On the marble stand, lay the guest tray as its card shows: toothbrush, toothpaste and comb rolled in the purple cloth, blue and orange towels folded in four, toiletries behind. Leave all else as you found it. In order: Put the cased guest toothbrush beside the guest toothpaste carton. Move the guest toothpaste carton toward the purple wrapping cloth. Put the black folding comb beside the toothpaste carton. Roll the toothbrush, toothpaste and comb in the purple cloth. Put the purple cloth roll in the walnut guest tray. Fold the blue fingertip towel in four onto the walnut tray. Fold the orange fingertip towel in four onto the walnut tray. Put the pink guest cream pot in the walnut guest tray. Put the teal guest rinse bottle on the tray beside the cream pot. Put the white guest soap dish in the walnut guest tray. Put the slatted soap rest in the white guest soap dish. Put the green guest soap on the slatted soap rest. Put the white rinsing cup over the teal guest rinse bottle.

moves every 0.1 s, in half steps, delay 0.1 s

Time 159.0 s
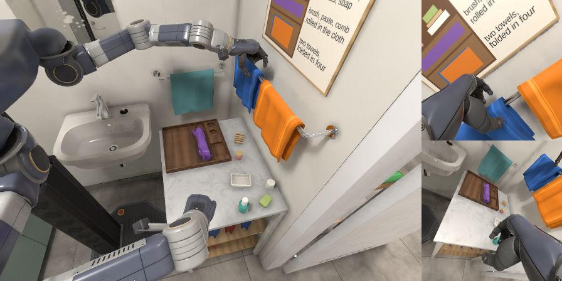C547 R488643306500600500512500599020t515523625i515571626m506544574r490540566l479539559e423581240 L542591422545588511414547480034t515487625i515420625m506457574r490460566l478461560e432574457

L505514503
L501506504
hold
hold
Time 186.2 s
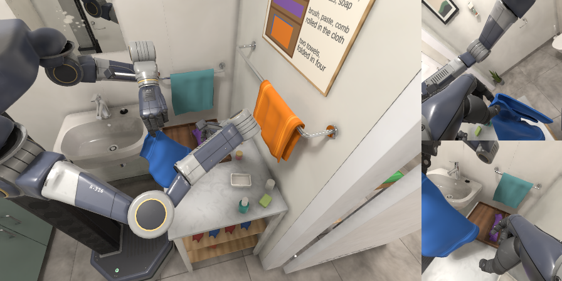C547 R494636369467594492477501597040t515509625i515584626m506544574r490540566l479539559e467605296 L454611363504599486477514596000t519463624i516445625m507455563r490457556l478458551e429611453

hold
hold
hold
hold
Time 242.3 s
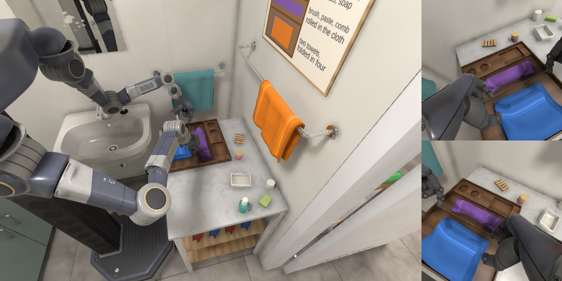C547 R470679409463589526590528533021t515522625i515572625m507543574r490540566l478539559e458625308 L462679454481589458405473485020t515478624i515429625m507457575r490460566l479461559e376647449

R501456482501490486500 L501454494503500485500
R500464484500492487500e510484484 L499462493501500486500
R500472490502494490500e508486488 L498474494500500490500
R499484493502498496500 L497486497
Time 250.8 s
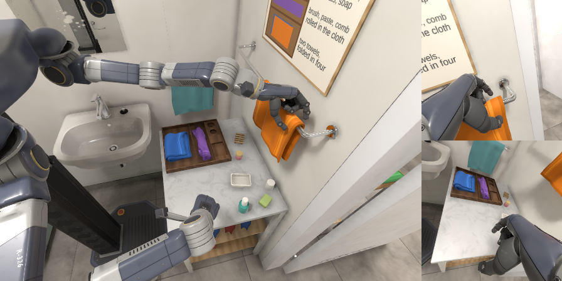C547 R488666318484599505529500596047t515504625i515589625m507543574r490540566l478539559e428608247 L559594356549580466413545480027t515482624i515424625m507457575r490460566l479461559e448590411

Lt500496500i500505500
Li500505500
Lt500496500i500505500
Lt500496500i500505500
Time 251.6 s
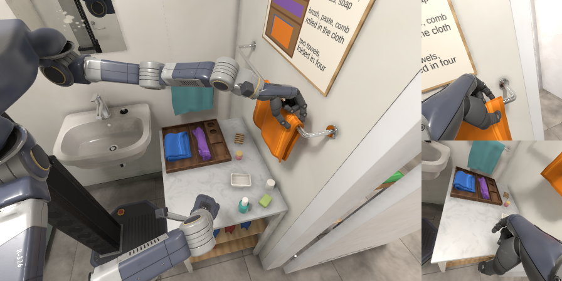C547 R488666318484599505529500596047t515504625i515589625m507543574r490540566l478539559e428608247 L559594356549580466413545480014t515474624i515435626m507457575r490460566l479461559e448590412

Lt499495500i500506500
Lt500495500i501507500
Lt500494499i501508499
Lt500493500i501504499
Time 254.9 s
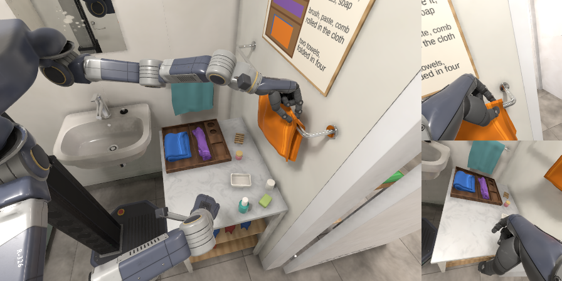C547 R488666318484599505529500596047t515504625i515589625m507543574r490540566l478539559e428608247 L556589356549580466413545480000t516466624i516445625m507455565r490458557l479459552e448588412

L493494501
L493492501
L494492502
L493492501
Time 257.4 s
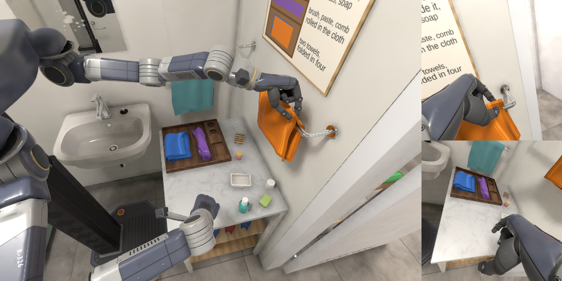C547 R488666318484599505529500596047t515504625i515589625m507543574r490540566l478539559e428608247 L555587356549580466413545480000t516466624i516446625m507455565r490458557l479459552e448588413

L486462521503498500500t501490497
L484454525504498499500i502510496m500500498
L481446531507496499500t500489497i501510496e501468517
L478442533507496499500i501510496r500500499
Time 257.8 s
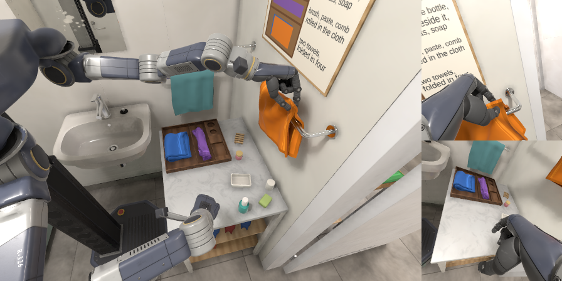C547 R488666318484599505529500596047t515504625i515589625m507543574r490540566l478539559e428608247 L553578360550581470413546480000t516466624i517446625m507455563r490457557l478458551e448583416

L476440534507496499500
L475444533507496499500
L475442533506498498500
L474442534507498497500
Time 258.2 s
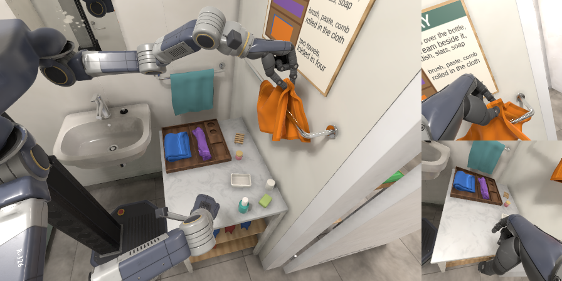C547 R488666318484599505529500596047t515504625i515589625m507543574r490540566l478539559e428608247 L548566367551582476414548480000t516465624i516446625m507455563r490457556l478458551e448577420

L470440537507496497500i502511496
L469436538506494495500
L467438539508496494500
L465440539508496494500e493470523
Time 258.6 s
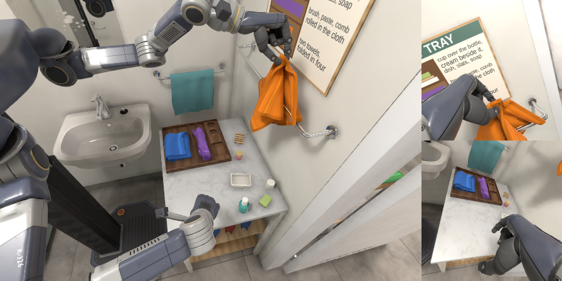C547 R488666318484599505529500596047t515504625i515589625m507543574r490540566l478539559e428608247 L543553375555582482417552480000t516465624i516446625m507455563r490457556l478458551e446572425

L464446535506496495500e490470526
L461456531507496497500
L457468527507498499500t500489497
L454478519507500502500
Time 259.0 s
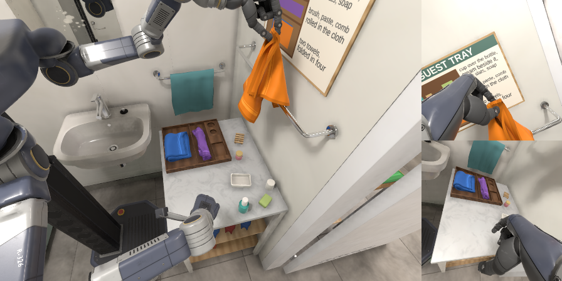C547 R488666318484599505529500596047t515504625i515589625m507543574r490540566l478539559e428608247 L535543382558581488419555481000t516465624i516446625m507455563r490457556l478458551e444567430

L444486517505502506500
L433488513505504509500
L425488509504506512500i502512496
L421490504503506513500
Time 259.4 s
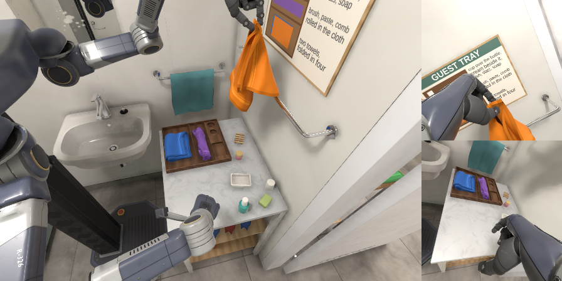C547 R488666318484599505529500596047t515504625i515589625m507543574r490540566l478539559e428608247 L523540385554584490416552485000t516465624i516446625m507455563r490457556l478458551e443565435

L422492499503506513500e491484515
L428494497506508513500t500488496
L439498495506510511500t500487496i502512496
R500498503500498500500 L449502495506510511500
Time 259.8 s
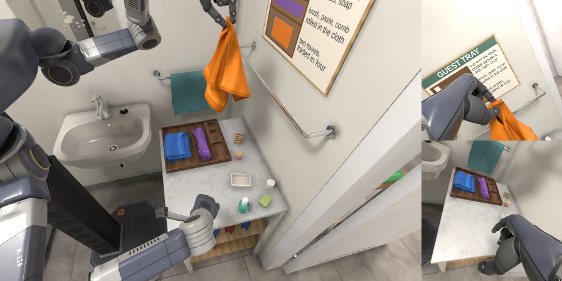C547 R488666318484599505529500596047t515504625i515589625m507543574r490540566l478539559e428608247 L507539385546588490411545491000t516466625i517447625m507455563r490457556l478458551e441563438

R501496504 L457506494506512511500
R501496507500498500500 L458512493505516509500
R503494510501496502500 L461518493506520508500
R504492512500494503500 L462522495506522508500
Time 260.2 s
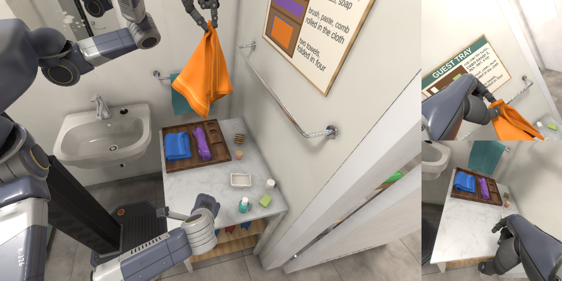C547 R488665319483598505527499596047t515504625i515589625m507543574r490540566l478539559e430608248 L498541383539592490408539502000t517466625i517448626m507455563r490457556l478458551e441564439

R506490513500494503500 L465528495506522508500
R507490518501494502500 L466534496506524508500t499486496e498524517
R507490518501494502500 L468536495506528508500
R508488519501492502500 L468538495506530508500
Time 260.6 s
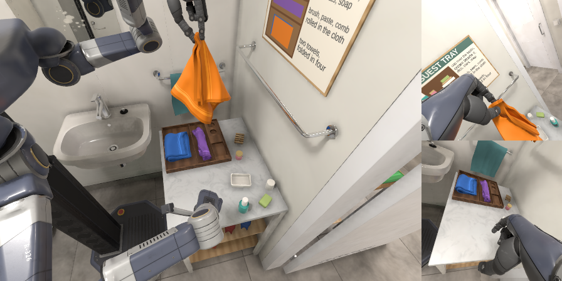C547 R490664322481598505523499597047t515504625i515589625m507543574r490540566l478539559e434607250 L491548381532594488408534521000t517466625i517447626m507455563r490457556l478458551e441569442

R509488521500492503500 L469540497506530508500i502512495
R509488521500492503500 L472542497506530508500
R509486521500490503500 L472544497506530508500
R509486524500490503500 L471546495505532506500
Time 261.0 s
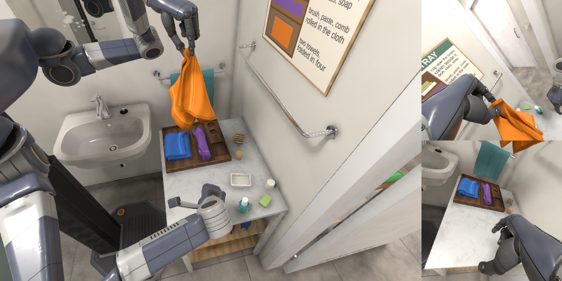C547 R493661326479598504517499599047t515504625i515589625m507543574r490540566l478539559e441606254 L484557380524596487414527543000t518466625i517447626m507455563r490457556l478458551e441578444

R509486524501490502500e533488522 L472546494505532506500
R509486524501490502500 L473544496505532506500
R507486525500492503500 L473542496505530506500
R507486525500492503500 L473542496505530503500
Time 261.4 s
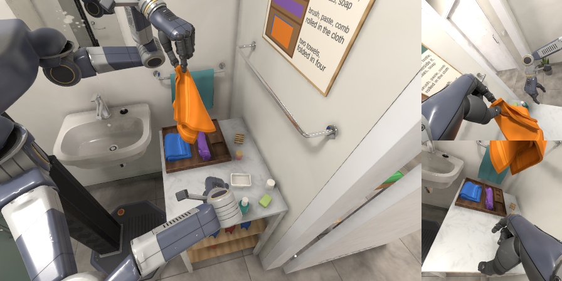C547 R495658331477597503509499600047t515504625i515589625m507543574r490540566l478539559e447603258 L479568378516598486425521563000t519466625i518447625m507455563r490457556l478458551e440588445

R506486523500490503500 L473540496505530503500t497486495
R503486523500490503500 L473536496505528503500e492528509
R503486523500492503500 L473534496505528503500e488520517
R504486525500492503500 L472534497503526503500e487516518
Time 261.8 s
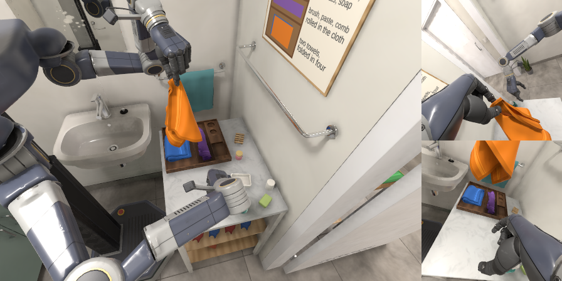C547 R497656336474597501502500600047t515504625i515589625m507543574r490540566l478539559e452602264 L474576377511599487440517579000t519466625i518448625m507455563r490457556l478458551e438594447

R503486526498492501500 L472534494503526503500e490518510
R503486526498492501500 L473534496504528502500
R501486527498492501500 L473532496504528502500
R503486529498490501500 L475532494504526502500
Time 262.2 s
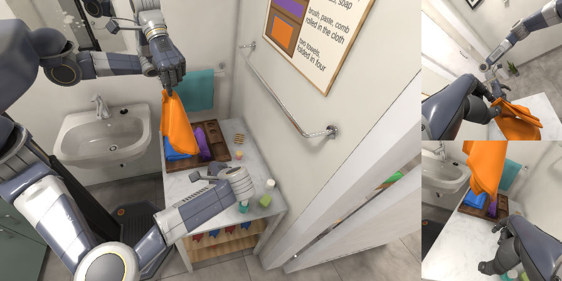C547 R498653342473596498496501600047t515504625i515589625m507543574r490540566l478539559e457600269 L468584376506599488458514590000t520466625i518448625m507455563r490457556l478458551e437599448

R503484529497490503500 L475534494504526502500
R501484530497490503500 L473534496504528502500
R500484531498492501500e523484535 L476532496503528500500e491516508
R499484534498492501500 L476532496501526502500e487508518
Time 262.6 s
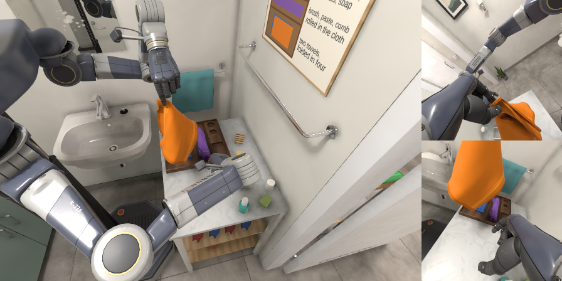C547 R499650348471596495488502599047t515504625i515589625m507543574r490540566l478539559e462597276 L463592375503599490477510597000t520466625i518448625m507455563r490457556l478458551e435604448

R499484534496490501500 L476532496501526502500e489512512
R499484534496490501500 L476534496503528500500
R500484536497490503500 L476534496503528500500t496486496
R500484536497490503500 L478534495503528500500e494512502
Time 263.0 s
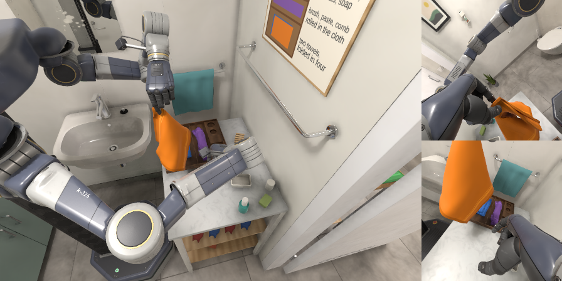C547 R499647355470595490481504598047t515504625i515589625m507543574r490540566l478539559e466594285 L458599374501600491497509600000t520466625i518448625m507455563r490457556l478458551e434607449

R499482537496490501500 L478532495503528500500e493502511
R496482537496490501500 L479530496501526502500e495506504
R496482534498490501500 L480528498500524500500
R497484531498490501500 L482526497502522499500
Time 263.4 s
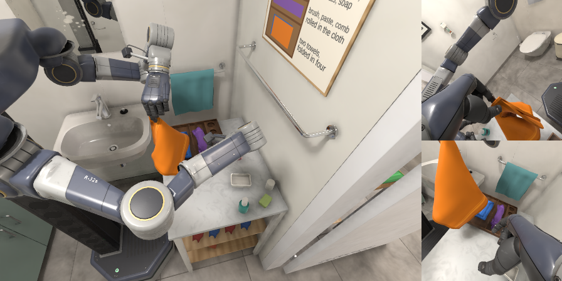C547 R499643363470594485474507596047t515504625i515589625m507543574r490540566l478539559e469591295 L454607373498600493517507598000t521465625i517447626m507455563r490457556l478458551e432609449

R497488525497492500500 L486520496502518499500e499506498
R498492517497494500500 L490514498500512500500e498498504
R498496507 L494506499500506500500e500496503
R497498503 L497500500500502500500e500498503
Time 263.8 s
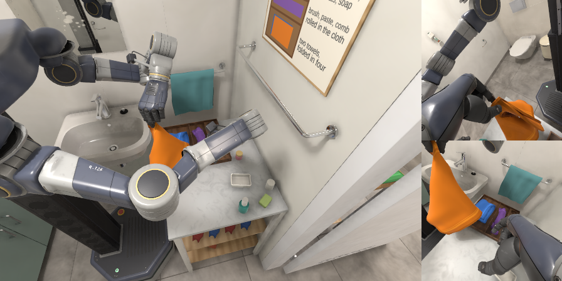C547 R500641368470594482468508595047t515504625i515589625m507543574r490540566l478539559e471590300 L452611372498600494529507596000t521465625i517447626m507455563r490457556l478458551e432610449

hold
hold
L497500500
hold
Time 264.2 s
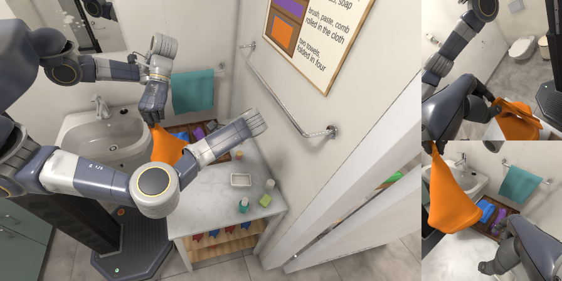C547 R500641368470594482469508595047t515504625i515589625m507543574r490540566l478539559e471590300 L452611372498600494529507595000t521465625i517447626m507455563r490457556l478458551e432609450

hold
hold
hold
hold
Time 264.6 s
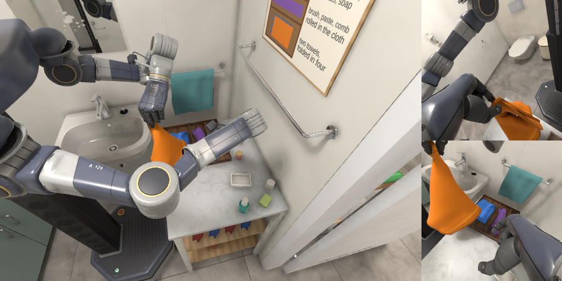C547 R500641368470594482469508595047t515504625i515589625m507543574r490540566l478539559e471590300 L452611372498600494529507595000t521465625i517447626m507455563r490457556l478458551e432609450

R496498498 L497498497
hold
R497500497
L497500500
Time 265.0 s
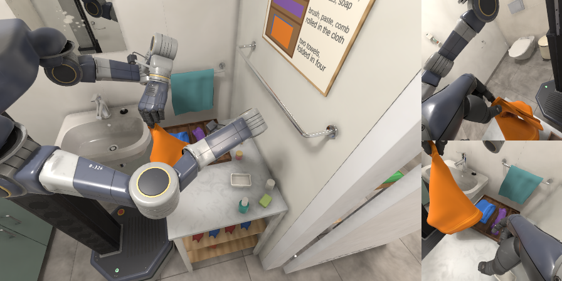C547 R500641368470594482469508595047t515504625i515589625m507543574r490540566l478539559e471590300 L452611372498600494529507595000t521465625i517447626m507455563r490457556l478458551e432609449

hold
hold
hold
hold
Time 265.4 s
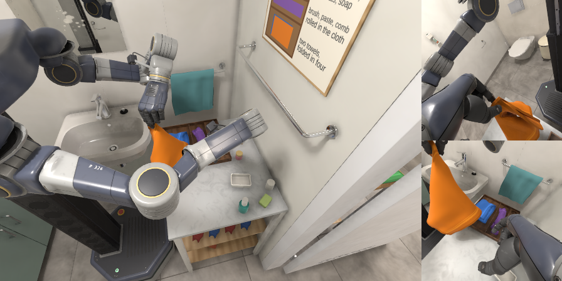C547 R500641367470594482469508595047t515504625i515589625m507543574r490540566l478539559e471590300 L452611372498600494529507595000t521465625i517447626m507455563r490457556l478458551e432609449

hold
hold
hold
hold
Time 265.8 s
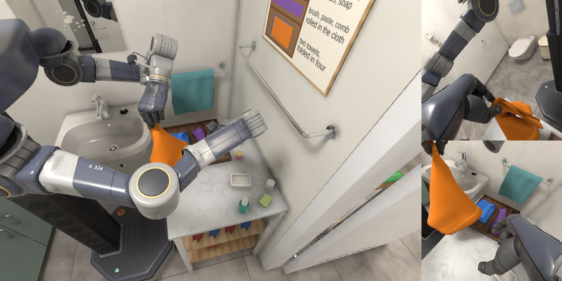C547 R500641367470594482469508595047t515504625i515589625m507543574r490540566l478539559e471590300 L452611372498600494529507595000t521465625i517447626m507455563r490457556l478458551e432609449

hold
hold
hold
hold
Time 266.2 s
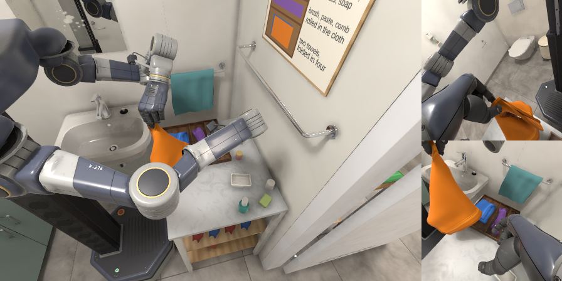C547 R500641367470594482469508595047t515504625i515589625m507543574r490540566l478539559e471590300 L452611372498600494529507595000t521465625i517447626m507455563r490457556l478458551e432609449

hold
hold
hold
hold
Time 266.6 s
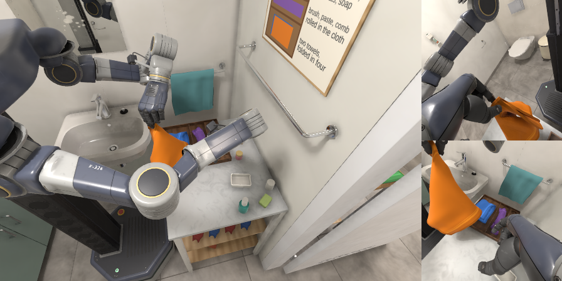C547 R500641367470594482469508595047t515504625i515589625m507543574r490540566l478539559e471590300 L452611372498600494529507595000t521465625i517447626m507455563r490457556l478458551e432609449

hold
hold
hold
hold
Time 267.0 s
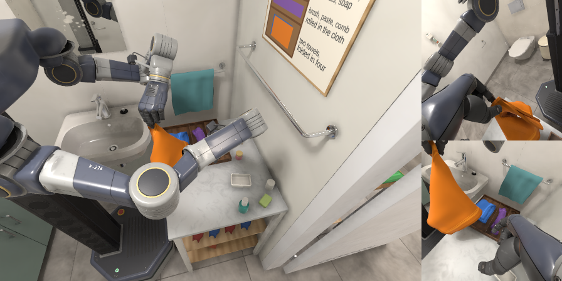C547 R500641367470594482469508595047t515504625i515589625m507543574r490540566l478539559e471590300 L452611372498600494529507595000t521465625i517447626m507455563r490457556l478458551e432609449

hold
hold
hold
hold
hold
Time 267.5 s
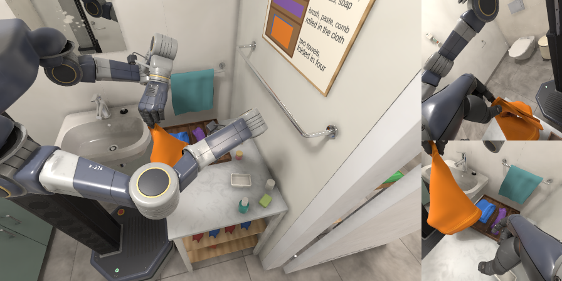C547 R500641367470594482469508595047t515504625i515589625m507543574r490540566l478539559e471590300 L452611372498600494529507595000t521465625i517447626m507455563r490457556l478458551e432609449

hold
hold
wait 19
R497498500500504503500t500504500i500495500 L498498504500496500500
R496496498500508503500t500510500 L500498510500490500500
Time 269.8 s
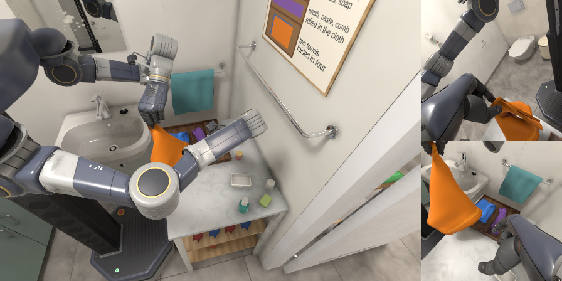C547 R500641367470594482469508595047t515505625i515589625m507543574r490540566l478539559e471590300 L452611372498600494529507596000t521465625i517447626m507455563r490457556l478458551e432609450

R494496499500514503500i500495500 L500498516500482500500
R496496498501518504500t500503500i500495500 L499498518500478500500
R496496498502520506500t500502500i500495500 L501496520500474500500
R495494497502520506500i500497500r500500499e495500478 L503496523500472500500
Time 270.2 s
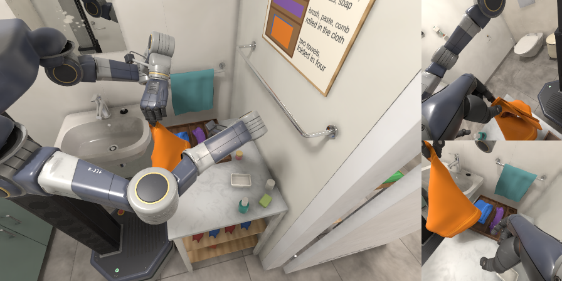C547 R499640367465593486479507598035t515513625i515582625m507543574r490540566l478539559e470592296 L453611376499600493515507599000t521465625i517447626m507455563r490457556l478458551e428611454

R493494498502522506500t501507499i501493499m500500498r500500498l501501498 L502496524500470500500
R495494497502522506500t500499500i500498500m500500501r500499500l501500500 L502496524502470499500
R495496497502522506500t500499500i500501500r500500501 L502496524502472499500
R495496497502522506500r500500501l500500501 L503496526500470500500
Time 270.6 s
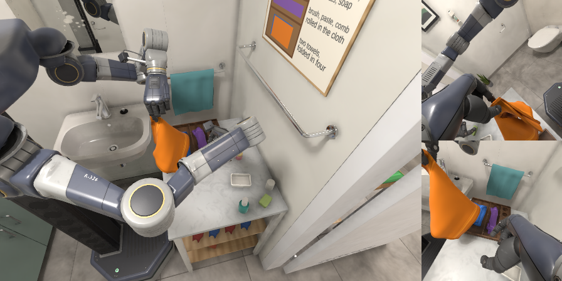C547 R498639367459591494495505600030t515515624i515577625m507543574r490540565l479539559e468592290 L454610381500600494492506600000t520465625i518447626m507455563r490457556l478458551e424612458

R495496497503522507500 L502496524500470500500
R495494497503522507500 L502498524500472500500e476500524
R495494497502522506500 L502498524500470500500
R493496498504522505500 L502496524500470500500
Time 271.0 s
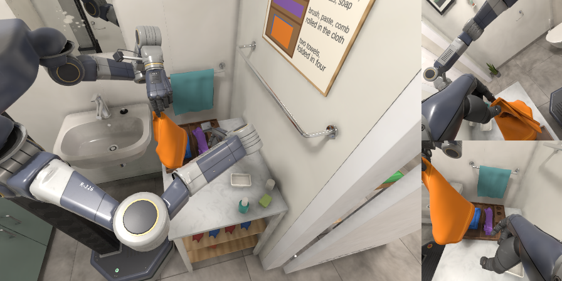C547 R498638367454589503512503599033t515514625i515579625m507543575r490540566l479539559e466594284 L455610386501600494470507595000t519465625i518447626m507455563r490457556l478458551e419613463

R493496498504522505500e489502473 L502496524502470499500
R493494495504520505500 L502496524502470499500
R493494495504520505500 L502496524500472500500
R493496498505522506500 L503498526500472500500
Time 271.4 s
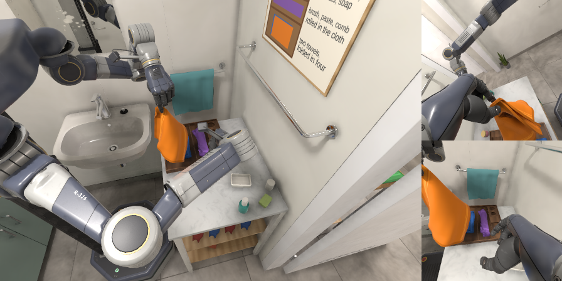C547 R497638366452587513528501596033t515514625i515579625m507543575r490540566l479539559e463595277 L456609392503600494449507586000t518465625i518447626m507455563r490457556l478458551e415613466

R495496497503522507500 L503498526502470499500
R493496495502520506500 L502496524500470500500
R492496496504520505500 L503496523500470500500
R492494496505520503500 L503496523500470500500
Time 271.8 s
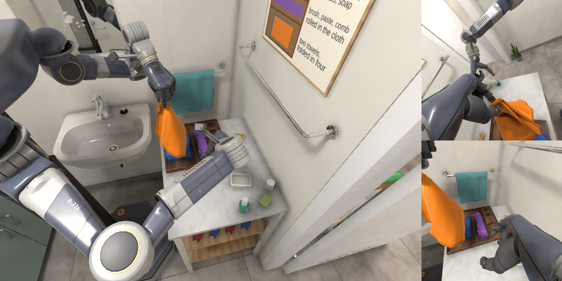C547 R496637366451584522542501591033t515514625i515579625m507543575r490540566l479539559e459597271 L457609398504600495431507572000t517465625i518447626m507455563r490457556l478458551e411613469

R492494496505520503500 L502496524502470499500
R492494496504520505500e485500479 L502498524502472499500
R492496499504520505500e486496480 L502498524500472500500
R491496502504520505500 L502498524500470500500
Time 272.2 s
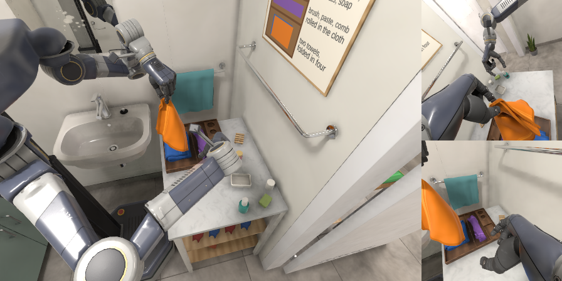C547 R494636366452581533556499583033t515514625i515579625m507543575r490540566l479539559e456597266 L458609403506600496417507556000t517465625i518447626m507455563r490457556l478458551e409612471

R491494505507520505500 L502496524500470500500
R489494506507520505500 L503496526500470500500
R488496510505520503500 L504496525502470499500e494484512
R487496513505520503500 L503498523502470499500e489470519
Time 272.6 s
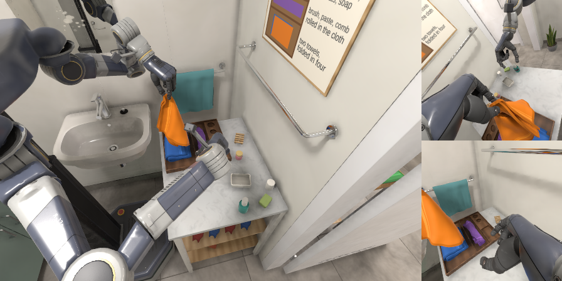C547 R493635368455578543568498573033t515514625i515579625m507543575r490540566l479539559e452597262 L459608409506600497407507535000t516465625i518447626m507455563r490457556l478458551e407610473

R486494514505520503500 L502496524500470500500e486464524
R485494517505518503500 L502496524500470500500e489468519
R485496520507518505500 L502496524500472500500e490468516
R486496521507520505500e503472497 L503498526500472500500e487462518
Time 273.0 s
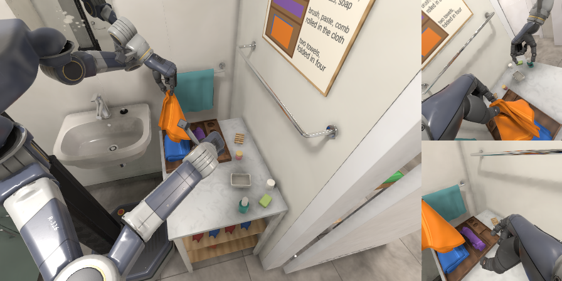C547 R491634372460575553578498563033t515514625i515579625m507543575r490540566l479539559e451595260 L460608414507600499401507513000t515465625i518447626m507455563r490457556l478458551e405603477

R485496523505520503500e508462501 L504498525500470500500e493466513
R483496524505520503500 L503496523500470500500e496464511
R483496527505520503500 L502496524500470500500e493454511
R484496528505520503500 L502496524502470499500e492450512
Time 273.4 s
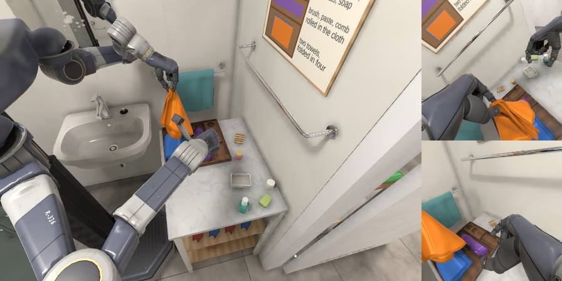C547 R488633377466571561587498550033t515514625i515579625m507543575r490540566l479539559e453584261 L462607419507600500401507491000t515465625i518447626m507455563r490457556l478458551e402594480

R483494529507518502500e519458523 L502496524502472499500e490448510
R478494530508516504500e510522512 L503498523500472500500e492452509
R480496532507518505500 L503498523500472500500e494448505
R482496532508520504500 L503496523501472502500e494444502
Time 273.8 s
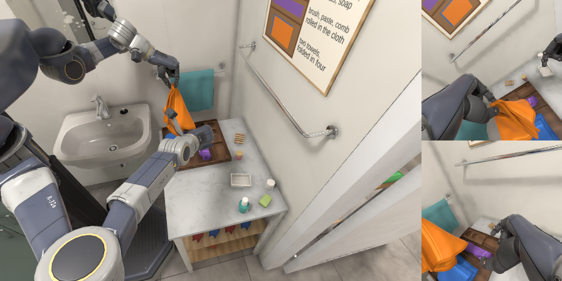C547 R484632384473567569592498539033t515514625i515579625m507543575r490540566l479539559e456586264 L463607425507600502405507469000t514465625i518447626m507455563r490457556l478458551e400583482

R482494532508520504500 L503496523500470500500e494444499
R482494535507520502500 L503496523500470500500e496446498
R480496536507520502500 L502496524500470500500e502460496
R479496538507518502500 L502496524500472500500e509478492
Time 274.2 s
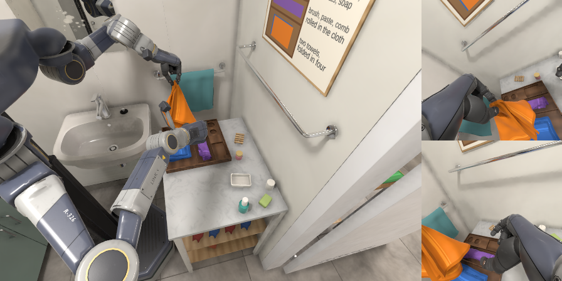C547 R481631392482563576597499524033t515514625i515579625m507543575r490540566l479539559e455607270 L464606431506600503414507449000t513465625i518447626m507455563r490457556l478458551e399572482

R482496535506516501500 L503498523500474500500e511490494
R484496531506516501500 L504498520500476500500
R486496524506514501500 L501498514502480499500
R488496517506510501500 L499496508503484500500
